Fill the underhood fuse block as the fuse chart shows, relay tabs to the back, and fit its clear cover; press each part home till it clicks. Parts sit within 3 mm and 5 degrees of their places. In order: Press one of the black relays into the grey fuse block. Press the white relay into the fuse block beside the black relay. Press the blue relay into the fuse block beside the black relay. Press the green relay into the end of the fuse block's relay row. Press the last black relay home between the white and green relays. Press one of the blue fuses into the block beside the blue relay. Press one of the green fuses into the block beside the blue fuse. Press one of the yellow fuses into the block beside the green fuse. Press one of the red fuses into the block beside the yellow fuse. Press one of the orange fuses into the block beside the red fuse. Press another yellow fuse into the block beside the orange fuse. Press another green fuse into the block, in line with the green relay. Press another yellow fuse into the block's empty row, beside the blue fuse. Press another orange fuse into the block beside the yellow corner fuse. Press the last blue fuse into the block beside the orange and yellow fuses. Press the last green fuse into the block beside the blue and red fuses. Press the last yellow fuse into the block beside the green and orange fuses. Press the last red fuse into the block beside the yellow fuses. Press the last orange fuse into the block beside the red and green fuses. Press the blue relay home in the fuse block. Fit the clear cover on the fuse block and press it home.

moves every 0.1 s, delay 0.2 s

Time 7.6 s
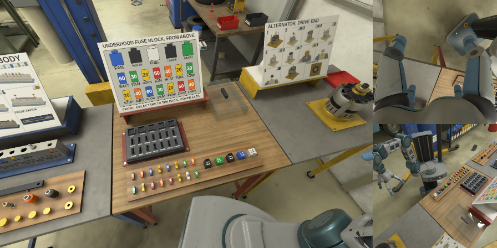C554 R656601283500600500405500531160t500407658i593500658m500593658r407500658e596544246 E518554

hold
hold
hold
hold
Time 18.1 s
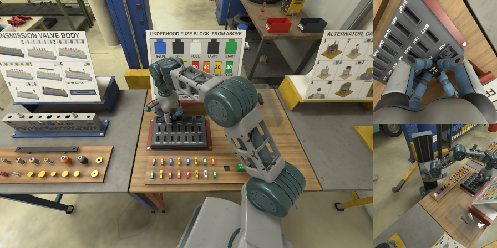C555 R480648368500600501499499600024t500478656i521500657m500521657r478500657e528567315 E529554

R506477497t500493501i508500500m500508500r493500500
R512475493500501500500t500499501i499500500m500499500r501500500
R527482486500505500500t500506499i490500498m500490498r510500498
R540491480500509500500t500504500i496500500m500496500r504500500
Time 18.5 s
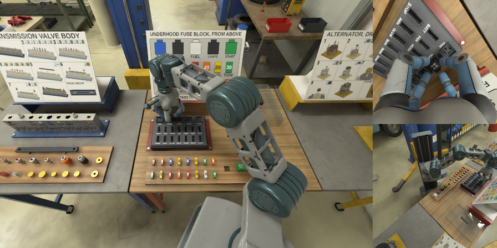C555 R481643367500600501499499600041t500470657i530500657m500530657r470500657e529566314 E529554

R548497476500514500500t500504499i495500498m500495498r505500498
R549499475499519500500t500500501i502500501m500502501r498500501
R549500475499521500500
R550500475499521500500i503500501
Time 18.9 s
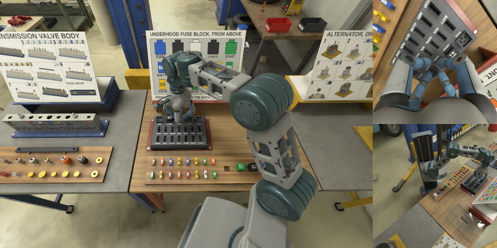C555 R496638360500600502512498599030t500474657i524500656m500524656r476500656e542558306 E529554

R550499475499521500500
R550499475499521500500
R549500475499521500500m500501500
R549500475499521500500
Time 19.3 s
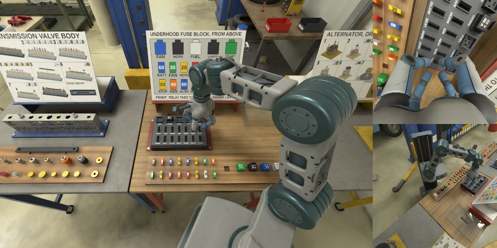C555 R517638349500600501541499591032t500474658i526500657m500525657r475500657e559551294 E529554

R550500475499521500500
R550500475499522500500
R549500474499522500500
R549500475499521499500
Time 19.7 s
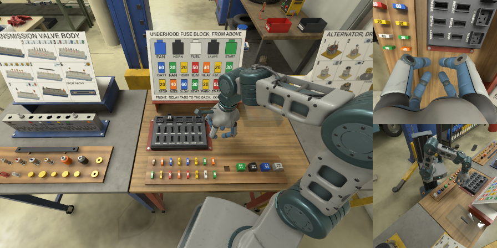C555 R538638339500600501567500574033t500474658i526500657m500526657r475500657e573546281 E529554

R550499475499521499500
R550499475500521500500
R550500475500521500500
R549501475499521500500
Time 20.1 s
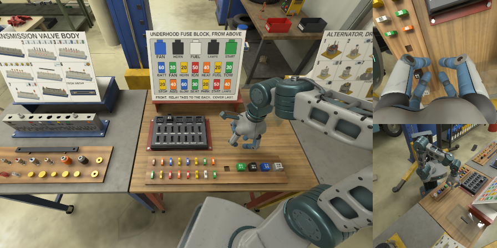C555 R559638328500600500587500549033t500474658i526500657m500526657r475500657e584544267 E529554

R549502475499521499500
R548504476499520499500
R543509478499517500500
R535514482500512500500
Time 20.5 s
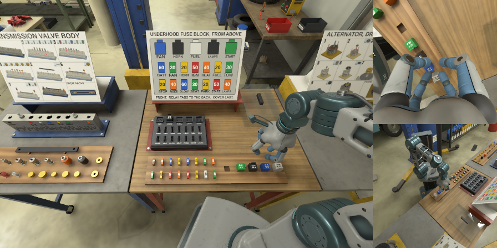C555 R580638318500600500598500520033t500474658i526500657m500526657r475500657e590544252 E529554

R522515489500506499500e506500496
R511514494500502499500
R505509498
R501504500
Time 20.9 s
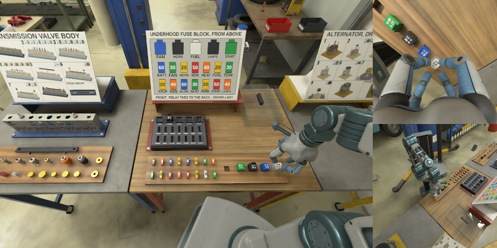C555 R595643310500600500600500502033t500474658i526500657m500526657r475500657e592544247 E529554

R500501500
R500501500
hold
hold
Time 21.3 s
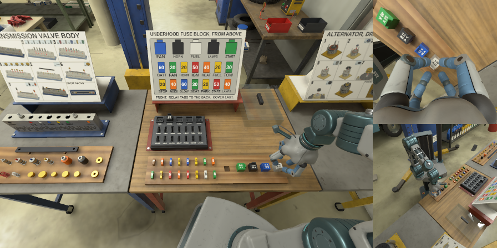C555 R596646310500600500600500502033t500474658i526500657m500526657r475500657e593544248 E529554

hold
R500512500
R501523501
R501523501
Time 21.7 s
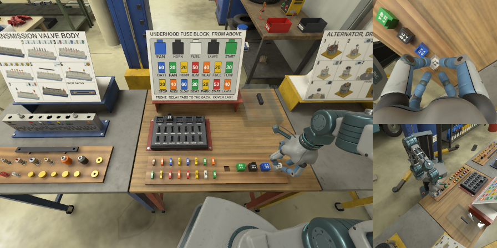C555 R596646310500600500600500502033t500474658i526500657m500526657r475500657e593544248 E529554

R500515500
R500507500
R500502500
hold
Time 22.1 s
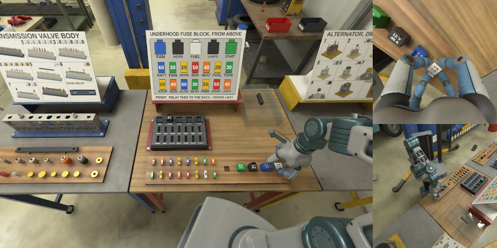C555 R596654310500600500600500502033t500474658i526500657m500526657r475500657e593544254 E529554

Rt500506500i496500500m500495500r505500500
R500500500
Rt500506499i496500500r505500500
Rt500501499i495500500m500501500r501500500
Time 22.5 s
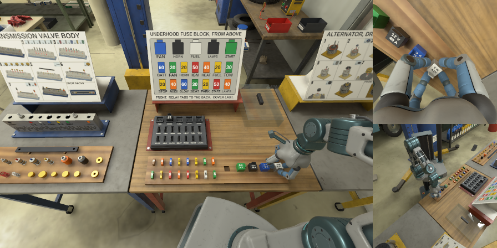C555 R596655310500600500600500502031t500475658i525500657m500525657r475500657e593544254 E529554

Rt500506497i493500497m500491496r509500496
Rt500512495i485500493m500483492r516500492
R500499500i486500492r517500492
R500492500r516500492
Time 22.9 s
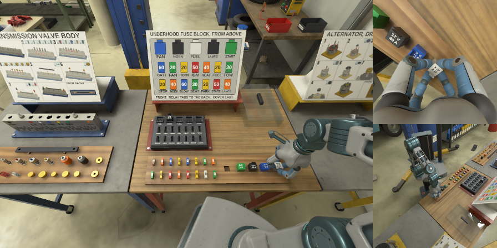C555 R596655310500600500600500502024t500479657i521500657m500522657r479500657e593544254 E529554

R500485500t500510495
R500479500
R500479500
R500486500t500511495i486500493m500483492r517500492
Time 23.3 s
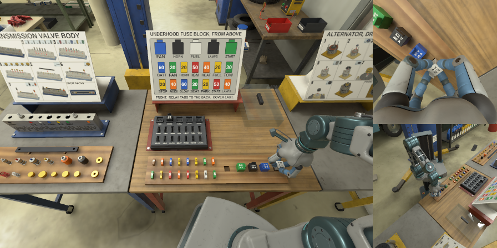C555 R596651310500600500600500502023t500480657i521500657m500522657r479500657e593544252 E529554

Rt500510495m500484492r515500492
hold
hold
R499495500500493500500i487500494
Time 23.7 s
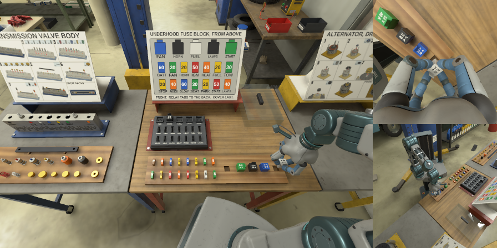C555 R596646310500600500600500502023t500480657i521500656m500522657r479500657e593544248 E529554

R497489502500484500500t500510496
R491484506500475500500t500511495i486500493m500483492r516500492
R483483510499468500500t500512494i483500491m500481490r519500490
R473487515499465500500t500514493i481500490m500479489r521500489
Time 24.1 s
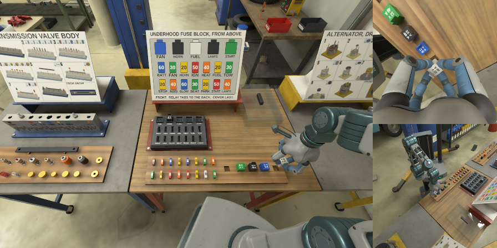C555 R595643311500600500599500517023t500480657i521500657m500521657r479500657e593544247 E529554

R465493520500464500500i480500489m500478488r522500488
R460497522500464501500
R459499523500465501500
R459500523500465500500
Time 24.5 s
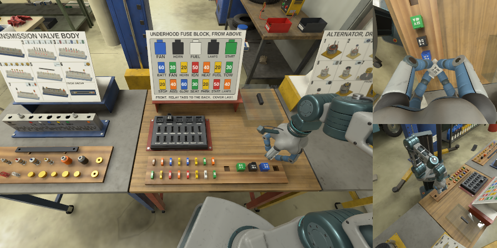C555 R583638318500600500577500563022t500480657i521500656m500521657r479500657e592544251 E529554

R459501523500464500500
R459500523500464500500
R460500523501465501500
R460500523501465501500
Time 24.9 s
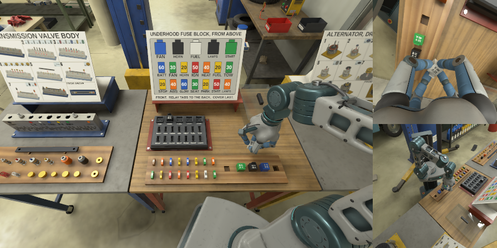C555 R566638327500600499535501594022t500480657i521500656m500521657r479500657e587544263 E529554

R459500523501465501500
R459500523500465500500
R459500523500465500500
R459500523501464500500
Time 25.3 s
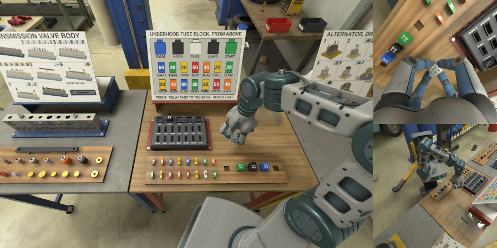C555 R549638337500600500484500599022t500480657i521500656m500521657r479500657e580546275 E529554

R459500523501464501500
R460500523501465501500
R460500523501465500500
R459500523501464500500
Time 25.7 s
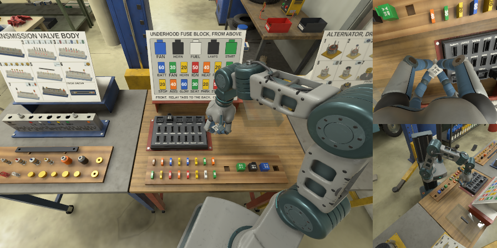C555 R531638346500600499437500577022t500480657i521500656m500521657r479500657e569549288 E529554

R459500523501464500500e473516524
R459500523501465501500
R460500522501466501500
R459500523501472500500
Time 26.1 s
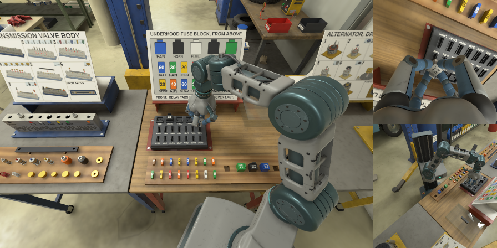C555 R514638356500600500406500535022t500480657i521500656m500521657r479500657e557554299 E529554

R461501522501479500500
R469503517501489500500
R478506512
R488506507
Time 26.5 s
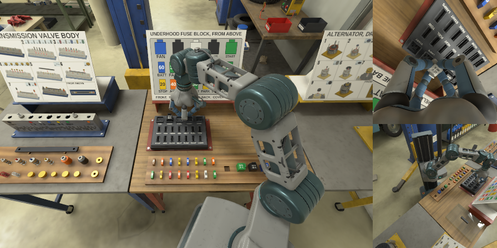C555 R497638365500600500400500499022t500480657i521500656m500521657r479500657e544561309 E529554

R495504503t500509496i487501494m499484492r516501492
Ri487501494m499484492
R501500500500500501500i487501494m499484492r516501492
R500500500m499484492r516501492
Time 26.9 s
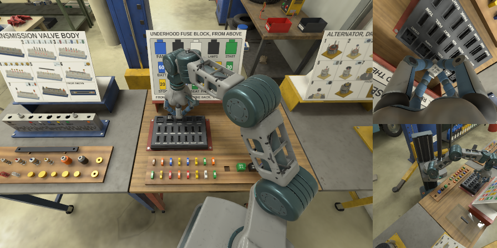C555 R493641368500600500400500498022t500480657i521500656m500521657r479500657e538564313 E529554

Rm499484492r516501492
Rm499484492r516501492
R500503499m499484492r516501492
R501509499500502500500m499484492r516501492
R501513500m499484492r516501492
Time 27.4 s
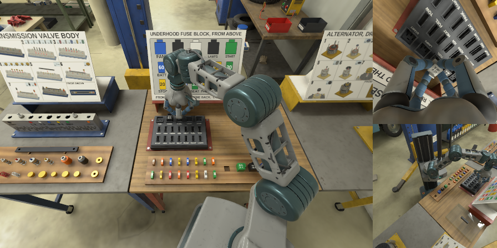C555 R493641368499600500400499498022t500480657i521500657m500521657r479500657e538564313 E529554

R500513500m499484492r516501492
R500512500m499484492r516501492
R500512500m499484492r516501492
R500513500t500510496i486501493m499483492r517501492
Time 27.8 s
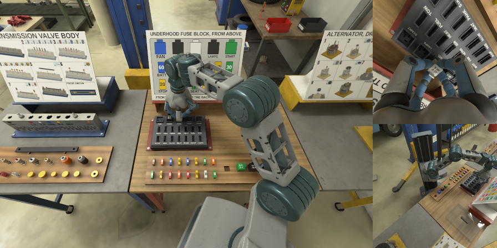C555 R493645368499600500400499500022t500480657i521500657m500521657r479500657e538565313 E529554

R500515500t500511495i483501492m499481490r519501490
R500516500t500513494i481501490m499479489r521501489
R499513500500500499500t500515492i480500489
R499513500t500515493
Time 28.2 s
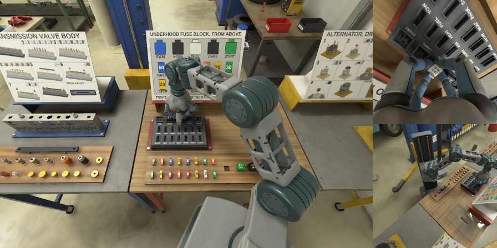C555 R493648368499600501400499500022t500480657i521500656m500521656r480500657e538566314 E529554

hold
hold
R499508500t500507497i490500495m500489495r511500495
R500502500t500499500i500500501m500499500r499500500
